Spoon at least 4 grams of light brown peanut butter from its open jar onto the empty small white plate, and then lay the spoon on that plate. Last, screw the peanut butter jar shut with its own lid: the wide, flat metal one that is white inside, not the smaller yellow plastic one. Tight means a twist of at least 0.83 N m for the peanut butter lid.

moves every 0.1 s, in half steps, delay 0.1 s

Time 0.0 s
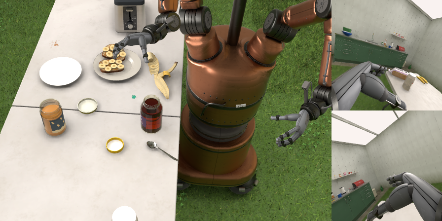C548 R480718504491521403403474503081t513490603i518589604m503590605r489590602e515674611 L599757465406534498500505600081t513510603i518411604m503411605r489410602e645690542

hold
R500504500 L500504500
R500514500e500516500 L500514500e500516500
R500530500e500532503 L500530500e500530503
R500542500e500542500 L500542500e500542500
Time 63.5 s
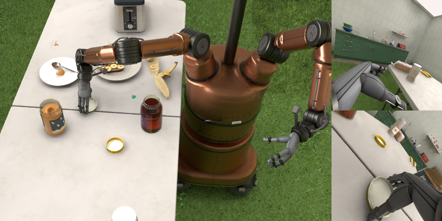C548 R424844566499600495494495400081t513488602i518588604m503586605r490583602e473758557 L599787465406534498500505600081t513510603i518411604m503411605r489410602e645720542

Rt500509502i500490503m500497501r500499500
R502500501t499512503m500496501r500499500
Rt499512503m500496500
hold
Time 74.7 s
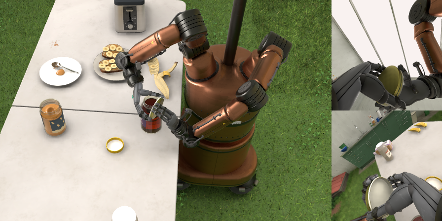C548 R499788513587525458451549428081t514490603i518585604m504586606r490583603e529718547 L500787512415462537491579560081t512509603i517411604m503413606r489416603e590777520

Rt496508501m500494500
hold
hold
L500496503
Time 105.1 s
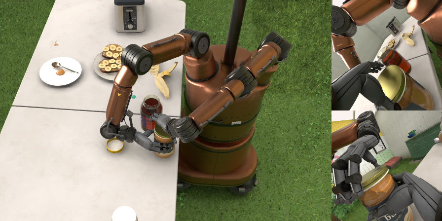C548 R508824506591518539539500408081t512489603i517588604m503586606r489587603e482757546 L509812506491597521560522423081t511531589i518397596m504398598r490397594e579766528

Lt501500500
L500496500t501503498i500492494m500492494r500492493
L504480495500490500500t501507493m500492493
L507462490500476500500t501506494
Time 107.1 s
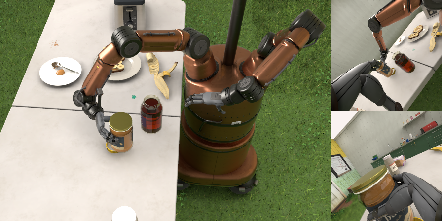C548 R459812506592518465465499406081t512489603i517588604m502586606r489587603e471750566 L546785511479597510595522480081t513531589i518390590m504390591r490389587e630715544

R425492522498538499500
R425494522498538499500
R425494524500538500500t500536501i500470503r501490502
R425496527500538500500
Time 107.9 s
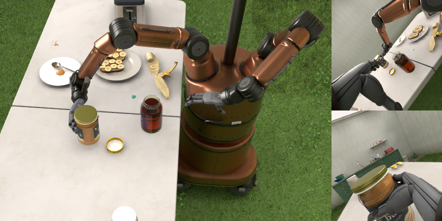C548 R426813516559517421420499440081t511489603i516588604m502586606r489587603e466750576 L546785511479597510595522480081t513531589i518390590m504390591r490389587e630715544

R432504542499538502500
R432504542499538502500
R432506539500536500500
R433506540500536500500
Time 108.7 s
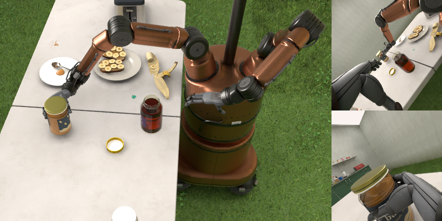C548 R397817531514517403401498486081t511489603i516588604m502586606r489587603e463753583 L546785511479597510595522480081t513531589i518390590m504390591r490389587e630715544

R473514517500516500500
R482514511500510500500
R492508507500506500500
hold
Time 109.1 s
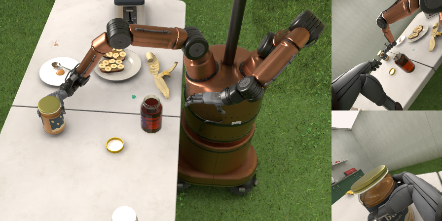C548 R393821533505518402400498494081t511489603i516588604m502586606r489587603e462757583 L546785511480597510595522480081t513531589i518390590m504390591r490389587e630715544

hold
hold
hold
hold
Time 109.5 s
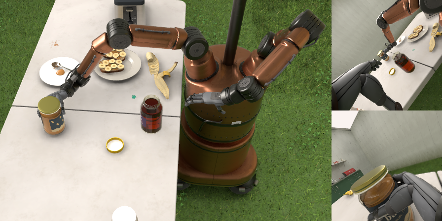C548 R393821533505518402400498495081t511489603i516588604m502586606r489587603e462757583 L546785511480597510595522480081t513531589i518390590m504390591r490389587e630715544

L504498501
R504492501t502536501
hold
hold
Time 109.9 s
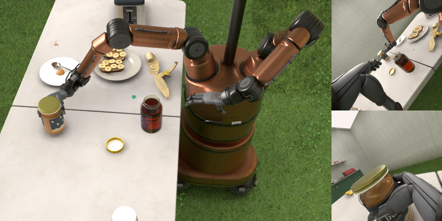C548 R393821533505518402400498495081t511489603i516588604m502586606r489587603e462756583 L546785511480597510595522480081t513531589i518390590m504390591r490389587e630715544

hold
hold
R502498501498500499500
R502502501497500498500
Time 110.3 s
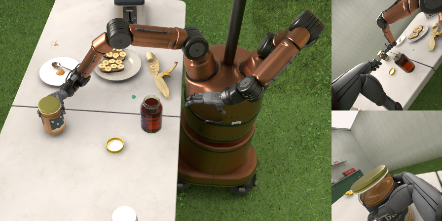C548 R393821533505517402400499495081t511489603i516588604m502586606r489587603e462756583 L546785511479597510595522480081t513531589i518390590m504390591r490389587e630715544

R500504503
R499502502
R502502501
R502502501
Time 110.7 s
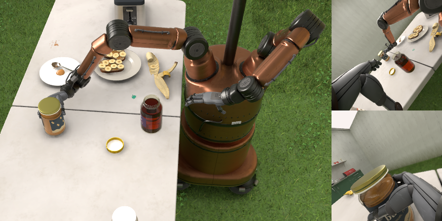C548 R393823533505516401400499495081t511489603i516588604m502586606r489587603e462758583 L546785511480597510595522480081t513531589i518390590m504390591r490389587e630715544

R502502501
R502502501
R502502501
R502504501t503536501r500490502
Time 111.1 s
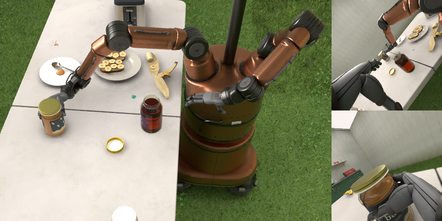C548 R393824533505516401400499495081t512489603i517588604m502586606r489587604e461759583 L546785511479597510595522480081t513531589i518390590m504390591r490389587e630715544

R502508501
R500510500
R500496500500500500500
hold
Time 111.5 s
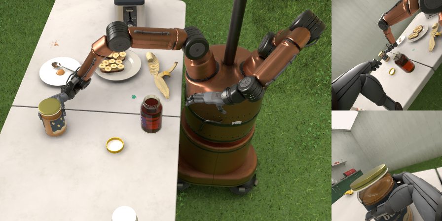C548 R393824533505516401400498495081t516489603i517587604m503585606r489586604e461760583 L546785511479597510595522480081t513531589i518390590m504390591r490389587e630715544

hold
Rt498536501m501477498r500493501
hold
hold
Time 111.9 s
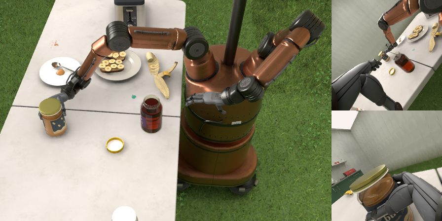C548 R393824533505516401400498494081t515488602i517586605m502584606r489584604e461760583 L546785511479597510595522480081t513531589i518390590m504390591r490389587e630715544

R500498503501500498500t497537501m502477498
Rt496528502i500477503m502480499r500495501
Rt496520502i500482503m502483499r500496500
Rt496512502i500487503m501486500r501499500
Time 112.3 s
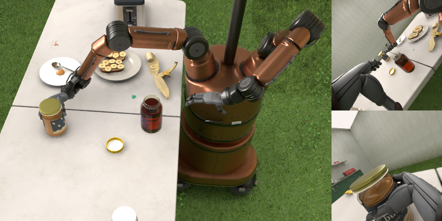C548 R393824533505517402400499494081t513488602i517587605m503585606r489586604e462759583 L546785511479597510595522480081t513531589i518390590m504390591r490389587e630715544

Rt498509501i500489503m501487499r501499500
Rt498506501i500490503m501488500
R500496500t499504500i500490502m501489499r500499500
hold
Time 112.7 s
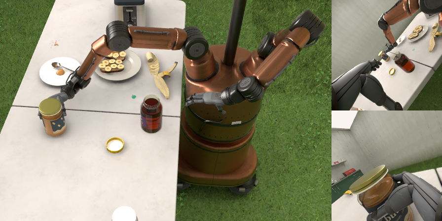C548 R393824534505517402400499495081t512486601i517588605m503583606r490585604e462759583 L546785511479597510595522480081t513531589i518390590m504390591r490389587e630715544

Rr500502499
Rm501493500
R503500500t500506502i500493502m500494500
Rt500502501i500497501m500498500r500499500
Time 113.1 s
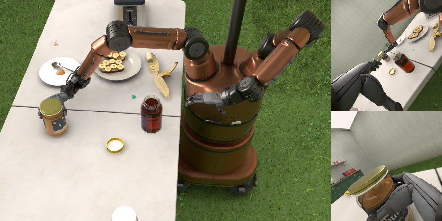C548 R393824534505516401400499495081t512485601i517587605m503582606r490587603e462759583 L546785511479597510595522480081t513531589i518390590m504390591r490389587e630715544

Rt500499500i500501500m500501500r500499501
Rt500498499i500503499m500503500r500501500
Rt500496497i500505498m500504500r500504498
Rt502490493i500515491m500521490r500514492
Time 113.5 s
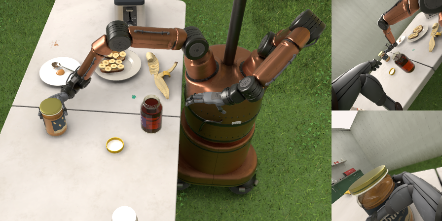C548 R393824533505517402400499494081t512482600i517590604m503586606r490588603e462759583 L546785511479597510595522480081t513531589i518390590m504390591r490389587e630715544

Rt498486488i500520485m500519490r500517490
Rt500491492m500518489
Rt499497497i501509492r500509493
Rt501501501i501501499r500505496
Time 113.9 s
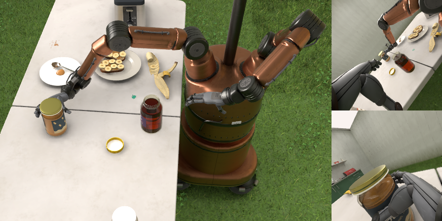C548 R393824533505517402400499494081t512470590i517609591m503606594r490605593e462759583 L546785511479597510595522480081t513531589i518390590m504390591r490389587e630715544

hold
hold
hold
Ri500499500
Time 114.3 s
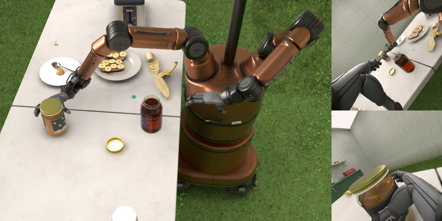C548 R393824533505517402400499494081t513471592i518607592m503608593r490608590e462759583 L546785511479597510595522480081t513531589i518390590m504390591r490389587e630715544

hold
R499500502
R499502502
hold
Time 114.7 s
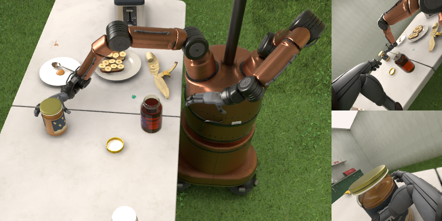C548 R393824534505517402400499494081t513471592i518607592m503608593r490608590e461760583 L546785511479597510595522480081t513531589i518390590m504390591r490389587e630715544

hold
hold
R498494526t500497497i500504497m500503497r500503497
R497488555
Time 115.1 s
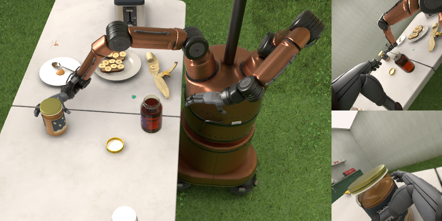C548 R393824535505517402400499494081t513471591i518607592m503608593r490608590e461759584 L546785511479597510595522480081t513531589i518390590m504390591r490389587e630715544

R496482569i500503498r500503498
R496476569
R498460560
R497438552
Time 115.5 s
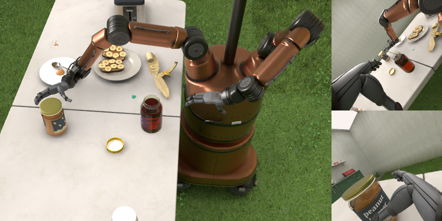C548 R392819549505517402400499495081t513469589i518610590m503611591r490611588e462755590 L546785511479597510595522480081t513531589i518390590m504390591r490389587e630715544

R497418548
R500414544
R500442527
hold
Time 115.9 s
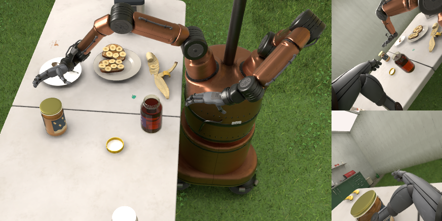C548 R392803558505517402400499495081t513469589i518610590m503611591r490611588e466744594 L546785511479597510595522480081t513531589i518390590m504390591r490389587e630715544

hold
hold
hold
hold
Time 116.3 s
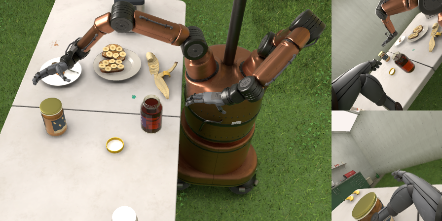C548 R392803558505517402400499494081t513469589i518610590m503611591r490611588e466744594 L546785511479597510595522480081t513531589i518390590m504390591r490389587e630715544

hold
hold
hold
hold
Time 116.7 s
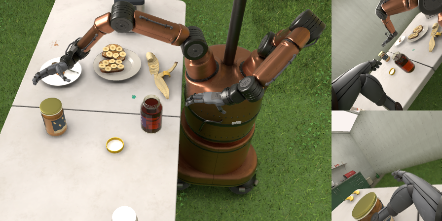C548 R391803558505517402400499494081t513469589i518610590m503611591r490611588e466744594 L546785511479597510595522480081t513531589i518390590m504390591r490389587e630715544

hold
hold
hold
hold
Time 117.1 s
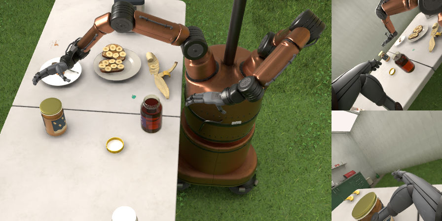C548 R391803558505517402400499494081t513469589i518610590m503611591r490611588e466744594 L546785511479597510595522480081t513531589i518390590m504390591r490389587e630715544

hold
hold
hold
hold
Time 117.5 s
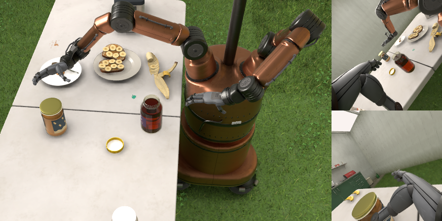C548 R391803558505517402400499494081t513469589i518610590m503611591r490611588e466744594 L546785511479597510595522480081t513531589i518390590m504390591r490389587e630715544

done
